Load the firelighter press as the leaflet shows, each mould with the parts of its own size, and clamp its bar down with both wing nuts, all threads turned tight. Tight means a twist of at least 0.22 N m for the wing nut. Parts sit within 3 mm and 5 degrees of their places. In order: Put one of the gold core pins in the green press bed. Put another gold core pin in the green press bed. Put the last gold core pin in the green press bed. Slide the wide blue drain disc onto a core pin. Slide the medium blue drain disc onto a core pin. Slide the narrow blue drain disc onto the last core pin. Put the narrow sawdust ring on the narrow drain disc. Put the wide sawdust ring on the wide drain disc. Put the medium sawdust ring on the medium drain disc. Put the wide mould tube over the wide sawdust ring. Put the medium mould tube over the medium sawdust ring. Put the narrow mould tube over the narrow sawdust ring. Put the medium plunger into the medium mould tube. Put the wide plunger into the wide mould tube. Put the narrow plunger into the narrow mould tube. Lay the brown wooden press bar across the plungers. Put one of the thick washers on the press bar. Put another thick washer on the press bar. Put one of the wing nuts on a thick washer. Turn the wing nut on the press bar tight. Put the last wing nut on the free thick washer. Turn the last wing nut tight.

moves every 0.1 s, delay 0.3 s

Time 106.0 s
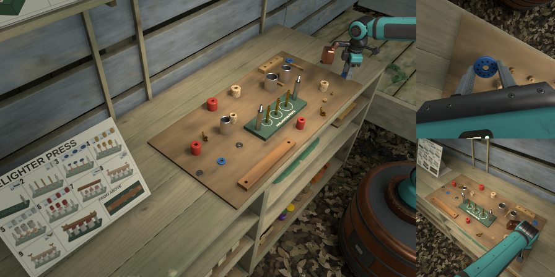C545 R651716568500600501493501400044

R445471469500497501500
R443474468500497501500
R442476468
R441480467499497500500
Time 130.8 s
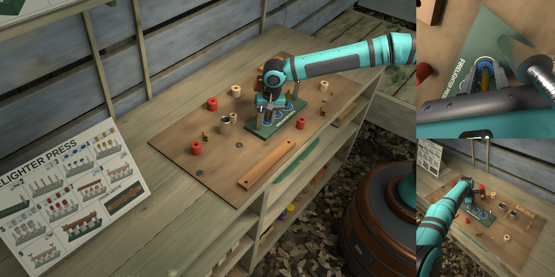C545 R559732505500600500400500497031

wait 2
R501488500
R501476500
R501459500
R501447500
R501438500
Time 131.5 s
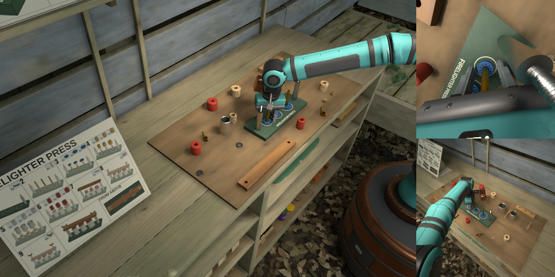C545 R559729505500600500400500497045

R499437501
R487450503
R472470505500500500497
R458497507
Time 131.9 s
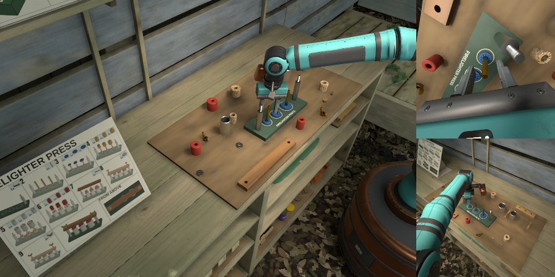C545 R559714505500600500400500497045

R451517508
R449531508
R450536508
R454536508
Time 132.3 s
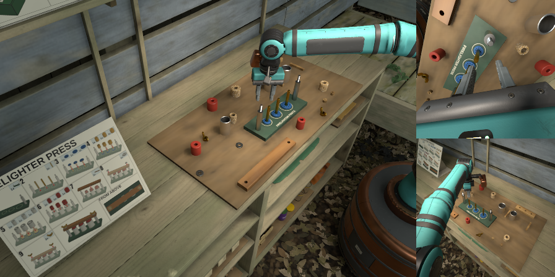C545 R549705506500600500400500497042

R460532507
R469525506
R479517504
R488509502
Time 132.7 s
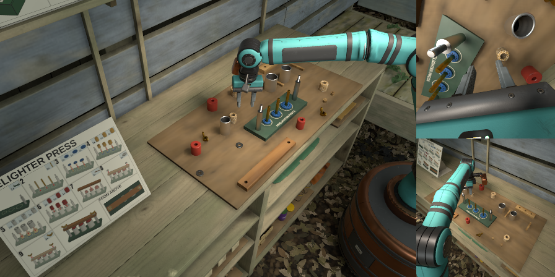C545 R532717509501600500400501497042

hold
hold
hold
hold
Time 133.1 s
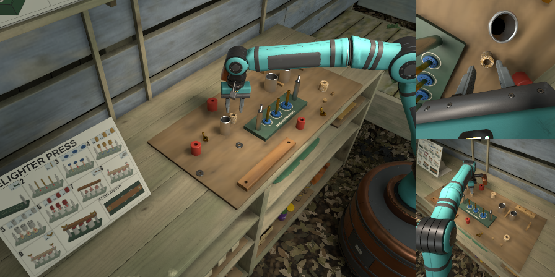C545 R525723510500600500400500497042

R501505501
R501512501
R501517501
R501518500
R502515500
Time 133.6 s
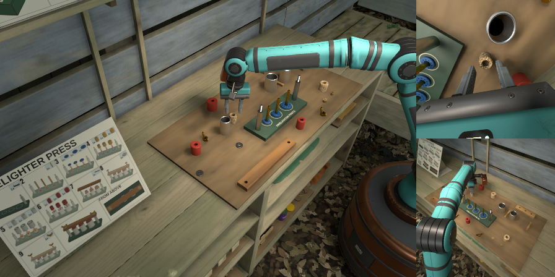C545 R524725510500600500400500497042

R501513500
R502508500
hold
hold
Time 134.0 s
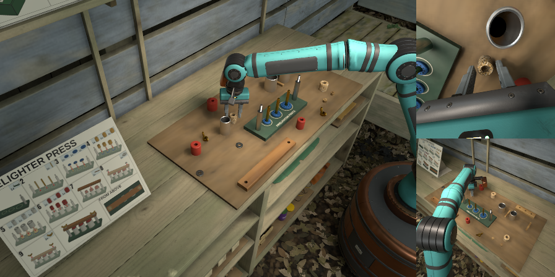C545 R524731510500600500400500497042

R501498501500500500478
hold
hold
hold
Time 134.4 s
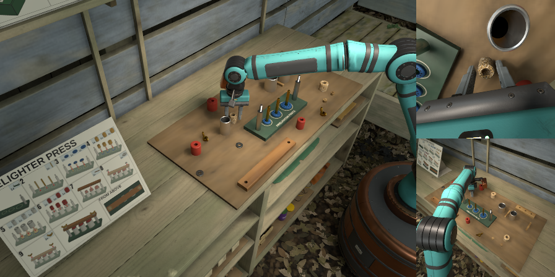C545 R525732510500600500400500497030

R501498500
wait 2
R502487500
R505474500
R513457499
R523448498
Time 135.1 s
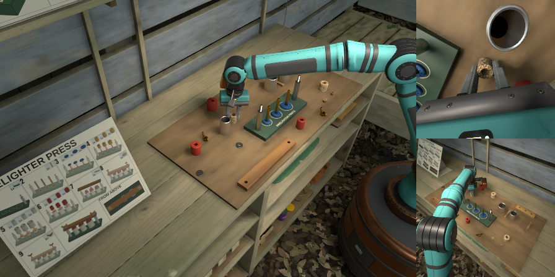C545 R524731510500600500400500497029

R534445496
R543445495
R549450495
R552454495
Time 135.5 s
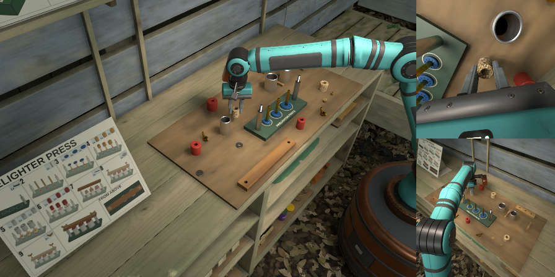C545 R530716510500600500400500497029

R553461495
R550468494
R541480495
R529490497
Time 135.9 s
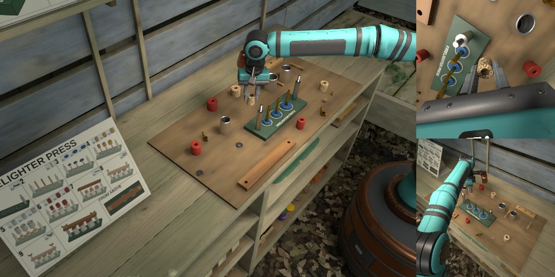C545 R547701508500600500400500497029

R517497499
hold
hold
hold
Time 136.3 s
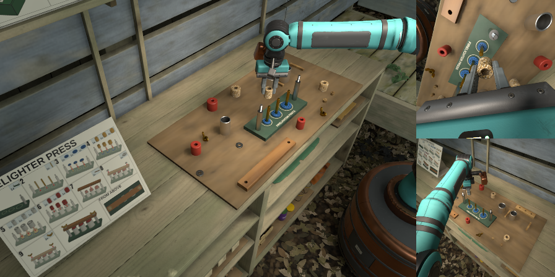C545 R558696506500600500400500497029

R501510497
R502520495
R502527496
R502525498
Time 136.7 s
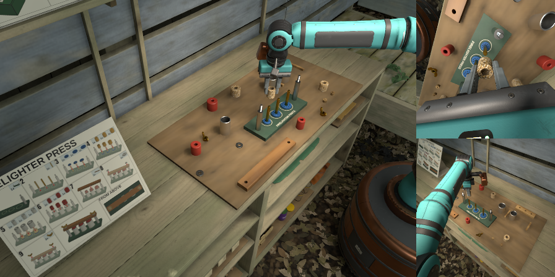C545 R559696506500600500400500497029

R501520500
R501518500
R501522500
R501529500
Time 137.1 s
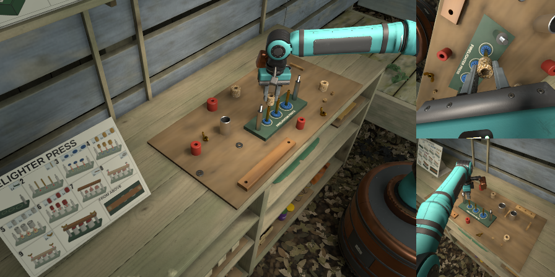C545 R559705505500600500400500497029

R500537500
R500540500
R501535500
R501526500
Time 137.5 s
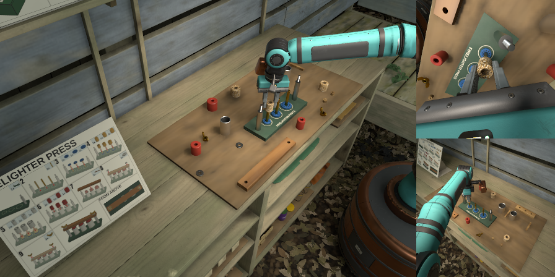C545 R559715505500600500400500497029

R502514500
hold
hold
hold
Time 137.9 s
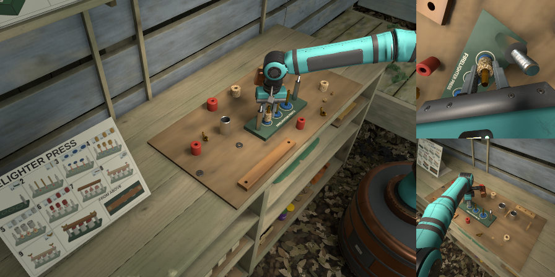C545 R559725505500600500400500497029

R501500501500500500514
hold
hold
R501498500
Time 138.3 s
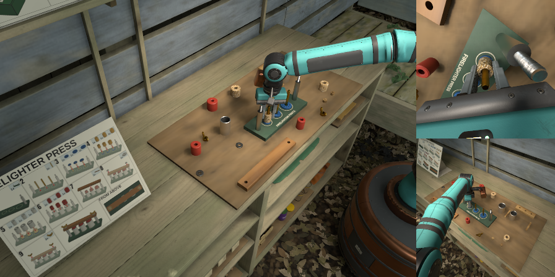C545 R559726505500600500400500497040

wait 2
R501487500
R500474501500499500500
R499457504500498500500
R496450510500496500500
R487460525500491500500
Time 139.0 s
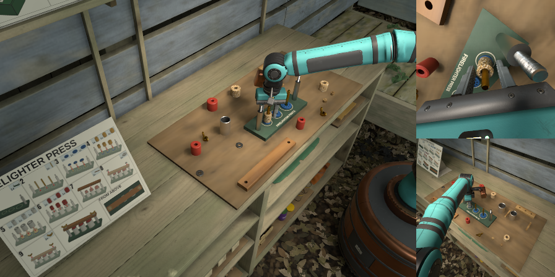C545 R559724505500600500400500497043

R478477542500486500514
R471497554500481500500
R468508559500479500500
R469513559500478500500
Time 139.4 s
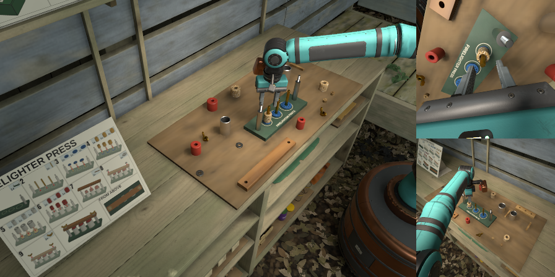C545 R556710510500600500400500490043

R469516558500477500500
R469518558500477501500
R470520557500478501500
R472520554500481501500
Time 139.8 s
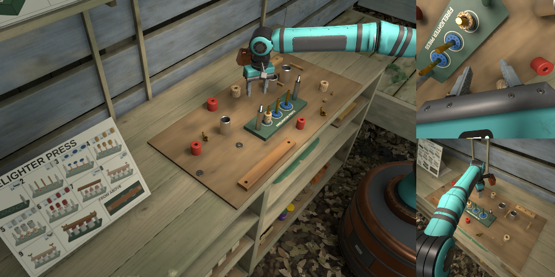C545 R545712529501600500406501466057

R475518549501484500500
R480514538501488500500
R486510527501492500500
R493505514
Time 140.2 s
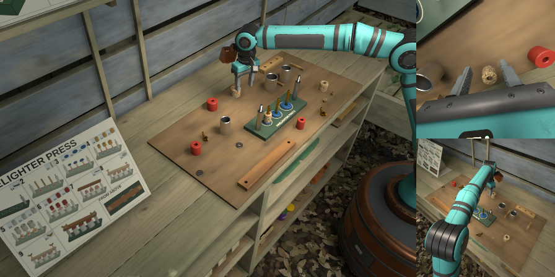C545 R535719548500600500417500444057

R497501506500498501500
hold
hold
hold
